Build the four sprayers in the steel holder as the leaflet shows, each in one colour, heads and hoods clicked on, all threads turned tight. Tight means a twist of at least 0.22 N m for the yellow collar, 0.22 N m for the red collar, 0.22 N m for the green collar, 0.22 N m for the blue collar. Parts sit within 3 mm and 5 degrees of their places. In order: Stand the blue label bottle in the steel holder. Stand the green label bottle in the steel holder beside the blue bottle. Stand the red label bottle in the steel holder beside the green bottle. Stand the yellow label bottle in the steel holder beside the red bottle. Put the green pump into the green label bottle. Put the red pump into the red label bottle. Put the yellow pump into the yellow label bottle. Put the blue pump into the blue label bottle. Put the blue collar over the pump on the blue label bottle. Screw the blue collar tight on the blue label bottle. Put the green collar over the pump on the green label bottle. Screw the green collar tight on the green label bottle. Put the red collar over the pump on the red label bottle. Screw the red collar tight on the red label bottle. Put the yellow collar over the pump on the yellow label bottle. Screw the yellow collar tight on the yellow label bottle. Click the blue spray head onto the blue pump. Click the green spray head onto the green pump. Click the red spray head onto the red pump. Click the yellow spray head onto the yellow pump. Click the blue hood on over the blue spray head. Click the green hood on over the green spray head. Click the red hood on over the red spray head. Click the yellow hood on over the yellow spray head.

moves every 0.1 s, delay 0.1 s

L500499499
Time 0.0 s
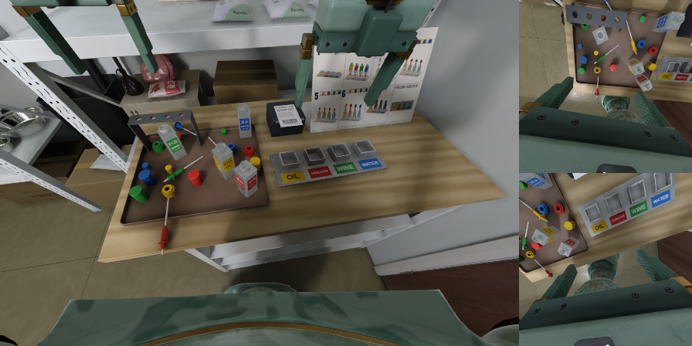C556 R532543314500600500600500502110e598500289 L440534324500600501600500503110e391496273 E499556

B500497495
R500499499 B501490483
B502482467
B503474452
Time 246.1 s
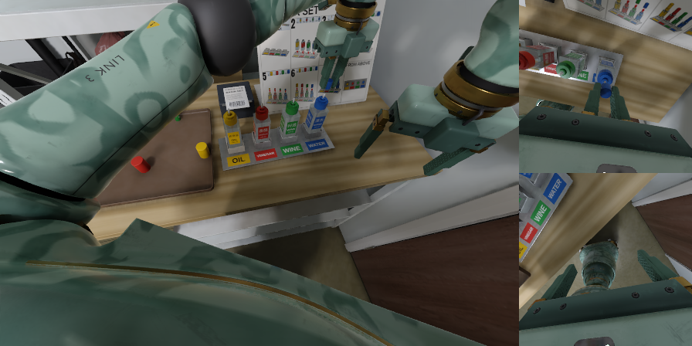C560 R561566293500600500595500469110e620513252 L543568355500600500597500524019e487522310 E518560

L500510498
L499509500
L499509500
L500509499
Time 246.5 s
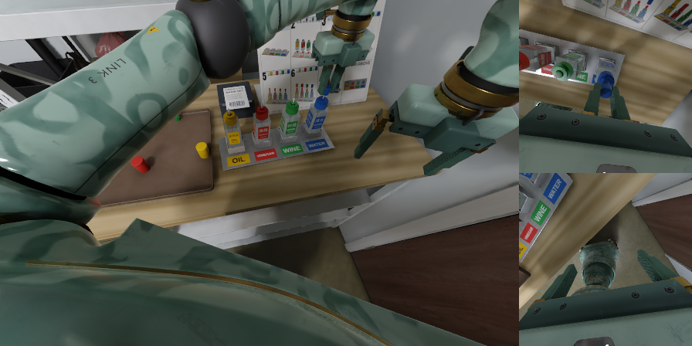C560 R561566293500600500595500469110e620513252 L543572355500600500597500524019e486524312 E518560

L500511499
L501512499
hold
L500506499
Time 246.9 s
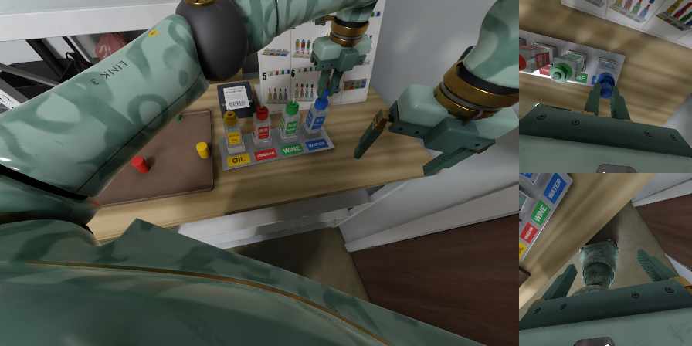C560 R561566293500600500595500469110e621513252 L543574355500600501597500524019e485526313 E518560

L500502499
L501498499499500500500
L501495500
L500494499
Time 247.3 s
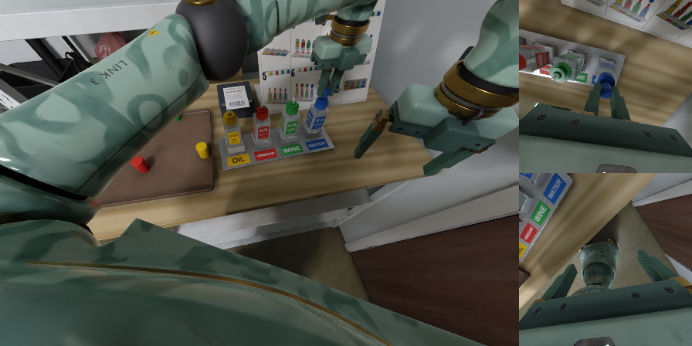C560 R561566293500600500595500469110e620512251 L543574355500600500597500524019e485525312 E518560

L499495499
hold
hold
hold
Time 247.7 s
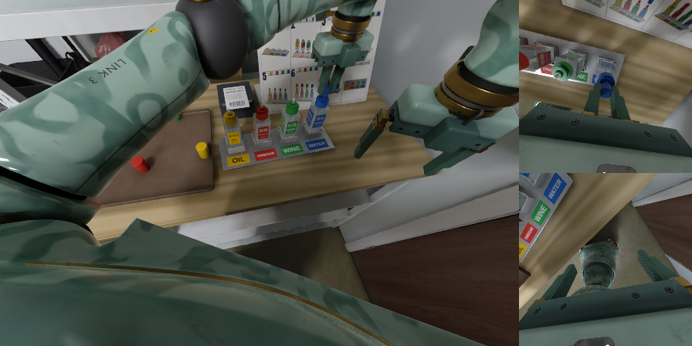C560 R561566293500600500595500469110e620512251 L543573355500600500597500524019e485525312 E518560

L500502499
L500504499500500500516
hold
hold
hold
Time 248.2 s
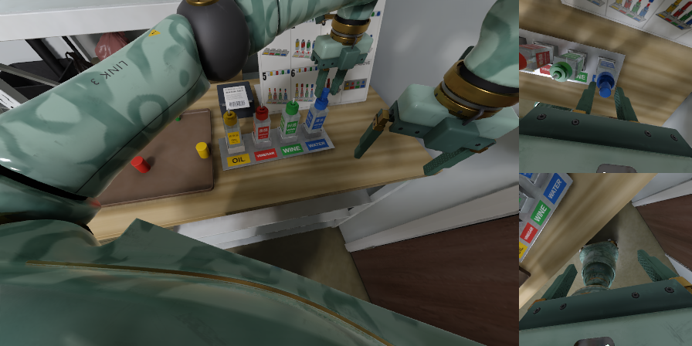C560 R561566293500600500595500469110e620512252 L543574355500600500597500524035e485525312 E518560

hold
L499493500
L499484500
L497474499
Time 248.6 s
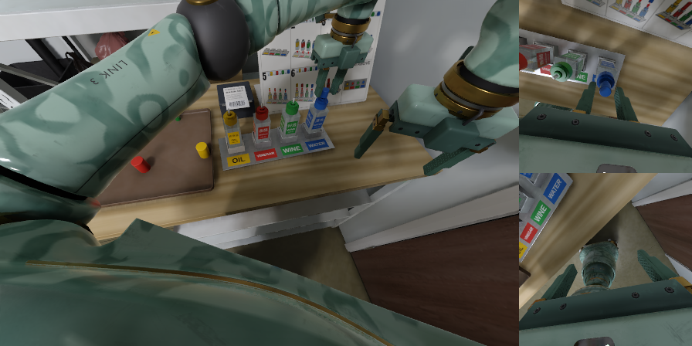C560 R561566293500600500595500469110e620513251 L543573355500600500597500524035e485525312 E518560

L493468500
L478478503
L462494505
L449504507
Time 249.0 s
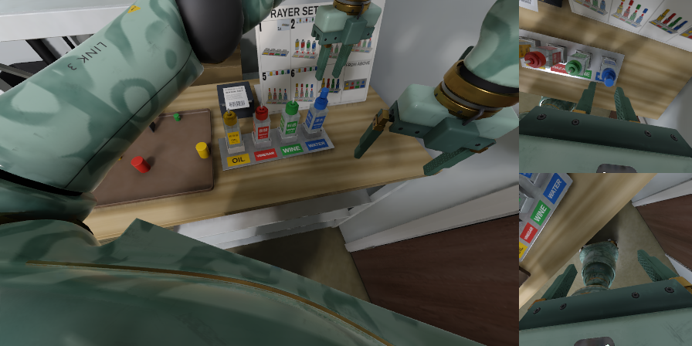C560 R561566293500600500595500469110e620513252 L539562356500600500597500524035e480519314 E518560

L442509507
L439511507
L438512507
L438514507
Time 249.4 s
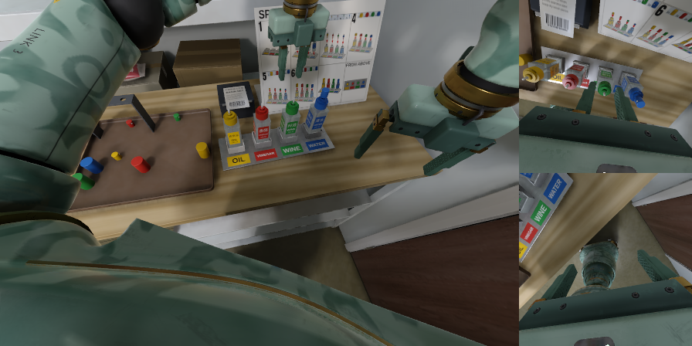C560 R561566293500600500595500469110e621513251 L515565359500600501597499524035e452521324 E518560

L439515508
L440515508
L440516507
L439517507
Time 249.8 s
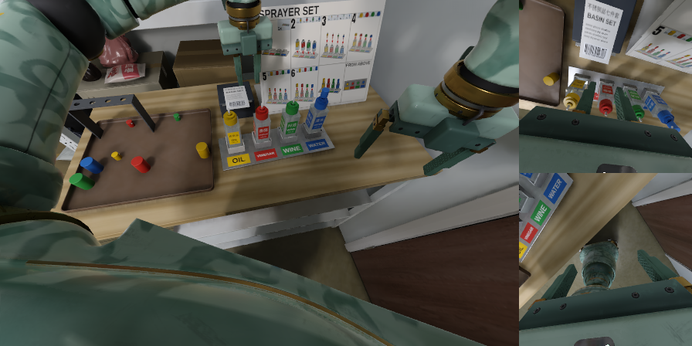C560 R561566293500600500595500469110e621513251 L488571362500600501597499524035e427525324 E518560

L440517508500500500500
L441518508
L441519507
L442521507
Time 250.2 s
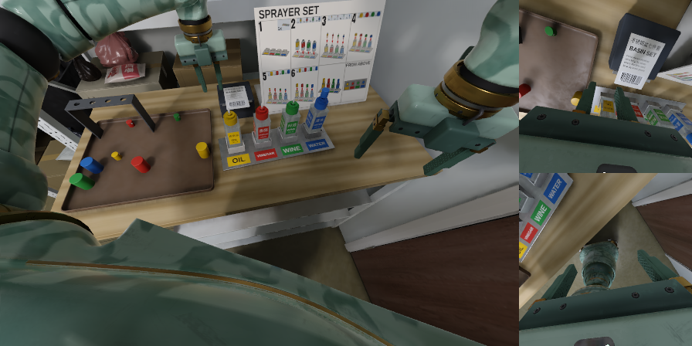C560 R561566293500600500595500469110e621513252 L461579365501600500597499524035e407531317 E518560

L443522508
L445524508
L450525507
L462522504
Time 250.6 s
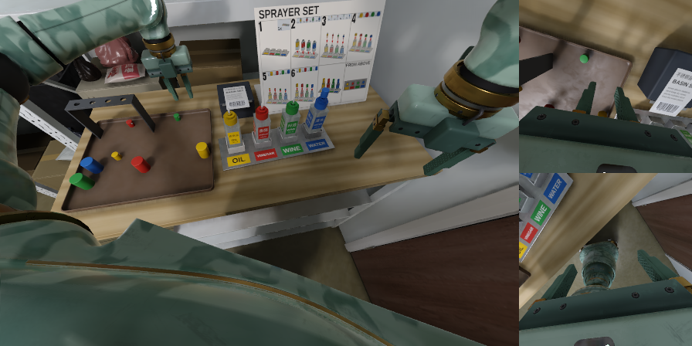C560 R561566293500600500595500469110e621513252 L436589369501600500597499524035e395537309 E518560

L475519503
L487513502
L495508500
L499504499
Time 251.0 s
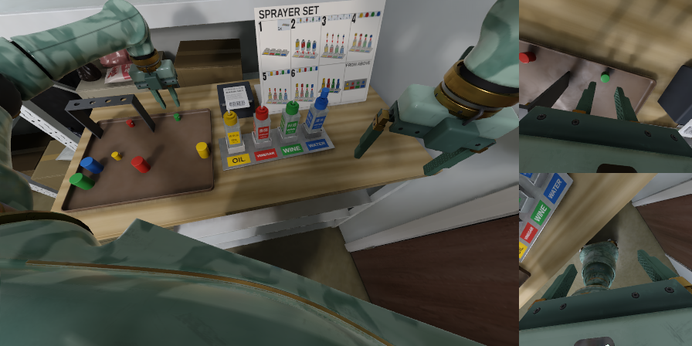C560 R561566293500600500595500469110e621513252 L423598370500600500597500524035e391540306 E518560

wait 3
L500499500
hold
hold
L500504501501499500500
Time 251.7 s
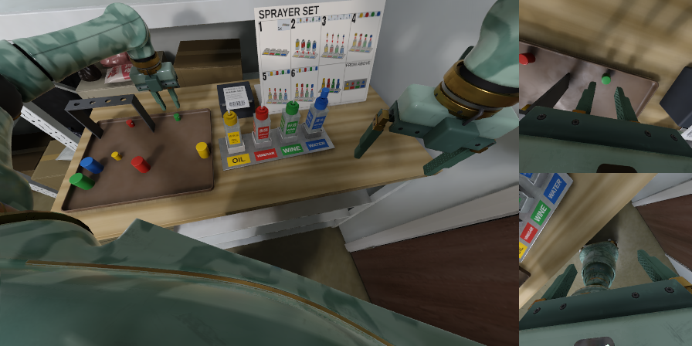C560 R561566293500600500595500469110e621513252 L423599370500600500597500524035e391540306 E518560

L500511502
L500519501
L501523500
L500519499
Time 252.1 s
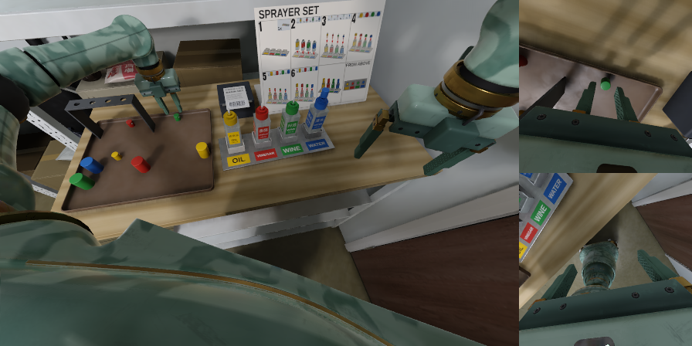C560 R561566293500600500595500469110e620513252 L423605371500600500597500525035e391542306 E518560

L500512499
L500507500
L500505500
hold
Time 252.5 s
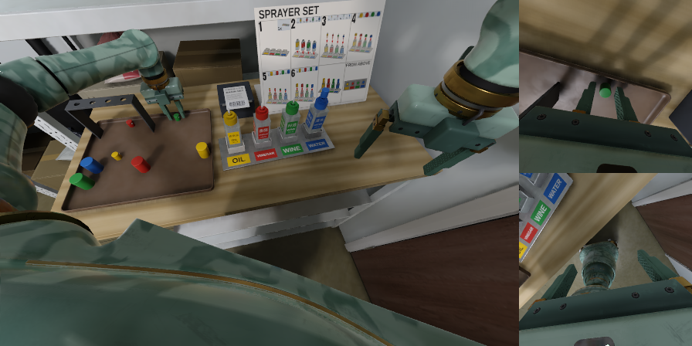C560 R561566293500600500595500469110e621513252 L423610371500600500597500525035e392545306 E518560

hold
L500499499500500500466
hold
hold
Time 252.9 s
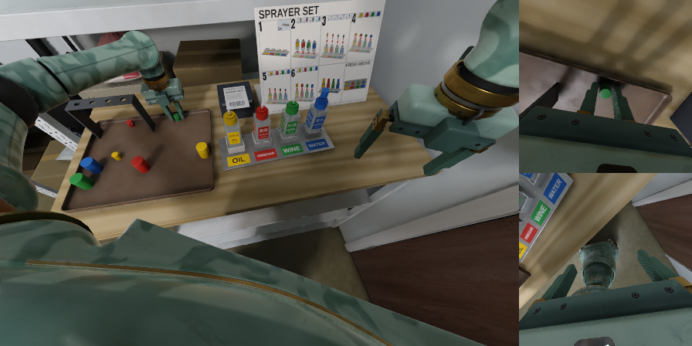C560 R561566293500600500595500469110e621513252 L423611371500600500597500525019e392545306 E518560

hold
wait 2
L500495500
L500490500
L502481499
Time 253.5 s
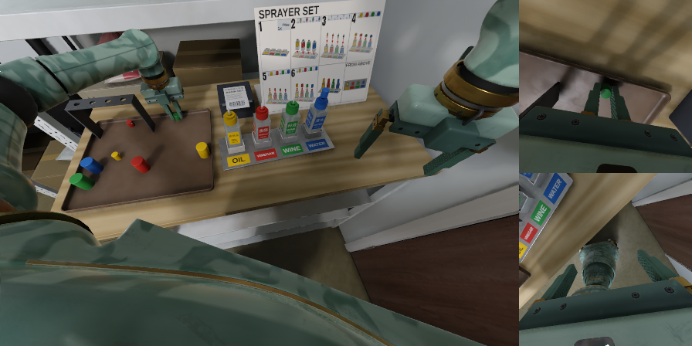C560 R561566293500600500595500469110e621513252 L423609371500600501597500525019e392545306 E518560

L508472497
L523466494
L539464491
L550466489
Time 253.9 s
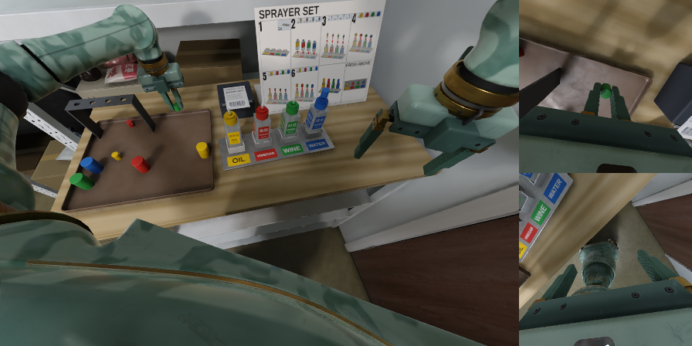C560 R561566293500600500595500469110e621513252 L431597369500600501597500525019e392541307 E518560

L555470487
L557474486
L558477486
L559478486
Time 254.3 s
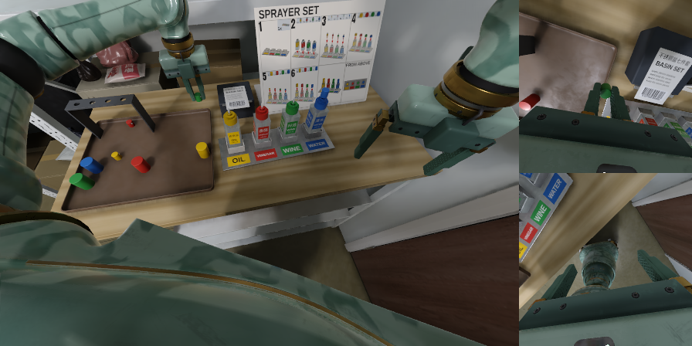C560 R561566293500600500595500469110e621512252 L455584364500600501597500525019e401536314 E518560

L559479487
L559481487
L560482486
L560484485
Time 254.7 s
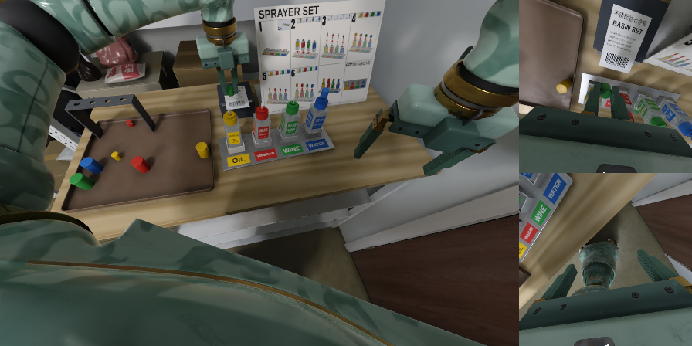C560 R561566293500600500595500469110e620512252 L482575359500600501597500525019e417529321 E518560

L560484486
L559486487
L556488487
L545491489
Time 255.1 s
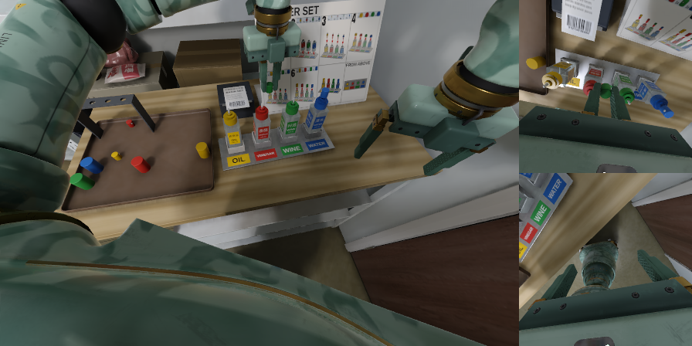C560 R561566293500600500595500469110e620512252 L508569353500600501597500525019e440522325 E518560

L532495492500500499500
L519499496
L509501498
hold
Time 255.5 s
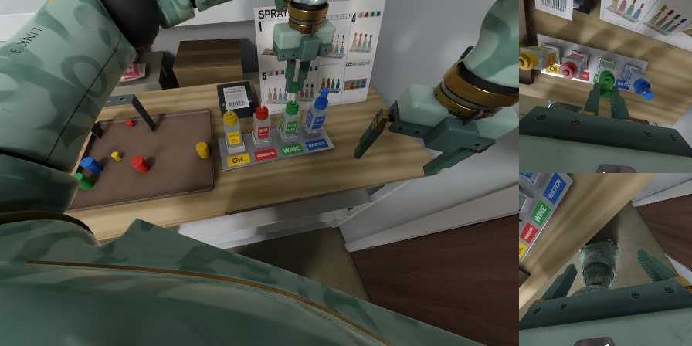C560 R561566293500600500595500469110e620512252 L521567350500600501597499525019e454520324 E518560

hold
hold
hold
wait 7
L502503498
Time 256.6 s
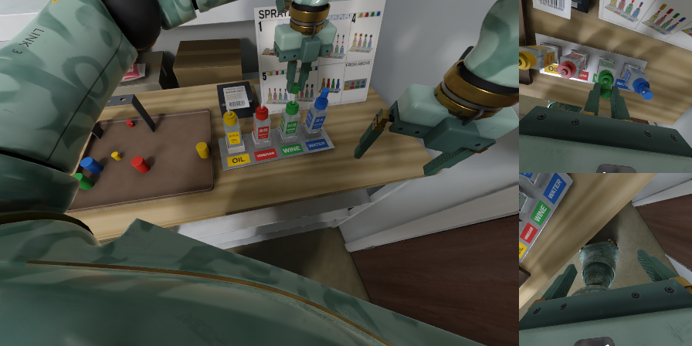C560 R561566293500600500595500469110e620513252 L521568350501600501597499525019e454520323 E518560

L503508498499500501500
L501511498
L500511499
L500510499
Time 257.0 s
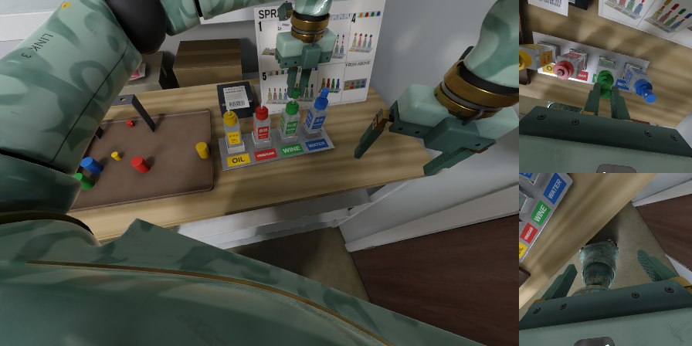C560 R561566293500600500595500469110e620512252 L522571350500600500597500525019e455522324 E518560

L500509499
L500511499
L500512500
L500509500
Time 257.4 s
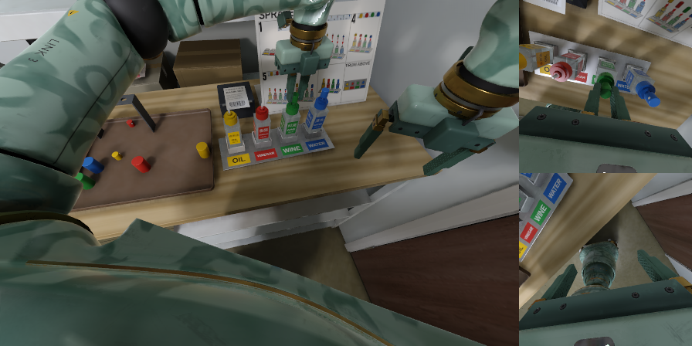C560 R561566293500600500595500469110e621513252 L522574350500600500597500525019e455524324 E518560

L500506499
L500502499
L500497499
L500495500
L500494499
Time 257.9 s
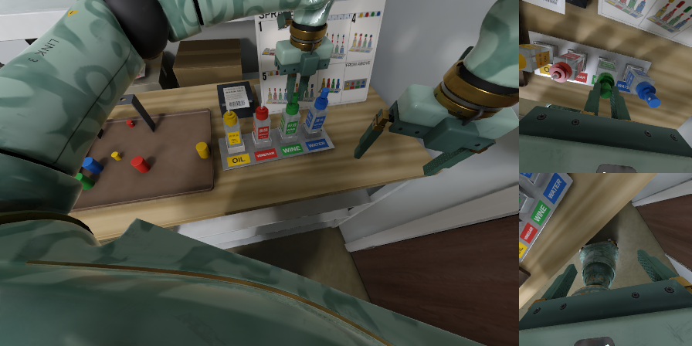C560 R561566293500600500595500469110e620513251 L522574350500600500597500525019e455524324 E518560

L500495499
hold
hold
hold
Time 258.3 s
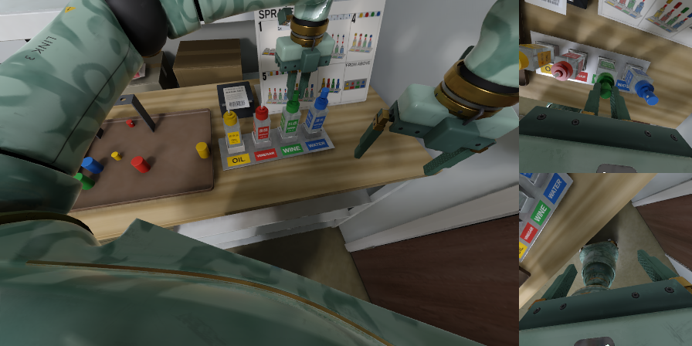C560 R561566293500600500595500469110e620512252 L522573350500600500597500525019e455523324 E518560

L500502499
L500504499500500500515
L499503499
hold
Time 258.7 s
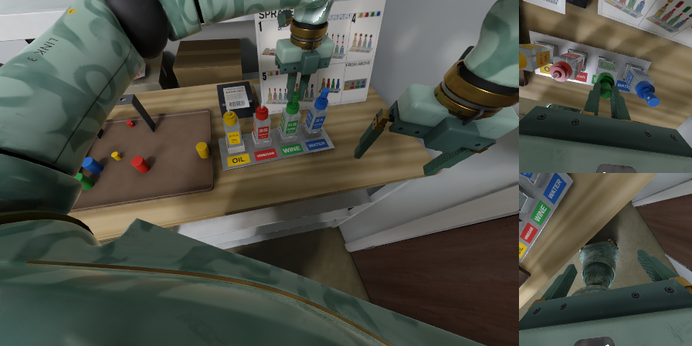C560 R561566293500600500595500469110e620513252 L522574350500600500597500525032e455524324 E518560

hold
L500499500
L500492500
L498484500
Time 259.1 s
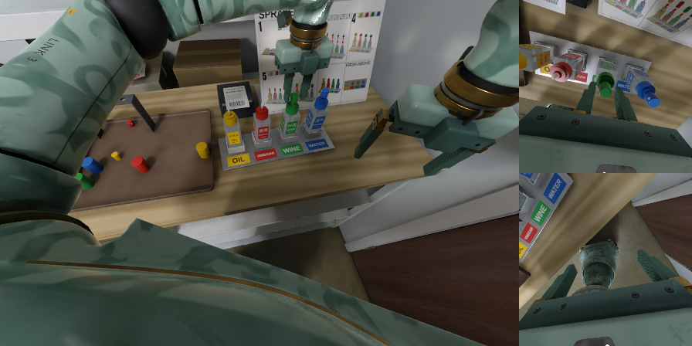C560 R561566293500600500595500469110e620512252 L522573350500600500597500525034e455524324 E518560

L487476502500501500500
L472473505499501499500
L456477509497501499500e463492502
L444484512496501499500e454498501
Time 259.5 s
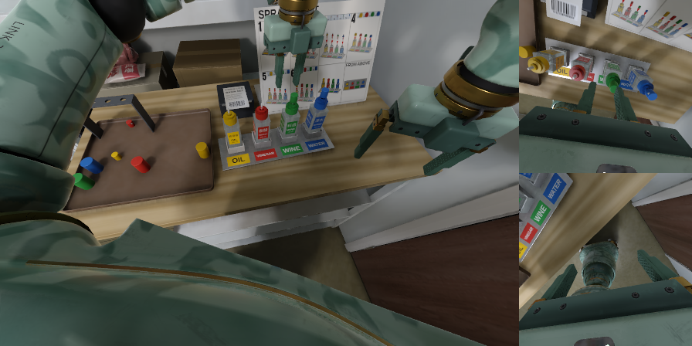C560 R561566293500600500595500469110e620513252 L514563351501600499597499524034e450518324 E518560

L438490513496502500500e450502498
L437493512496502500500
L437496512496502500500
L436498512496502500500
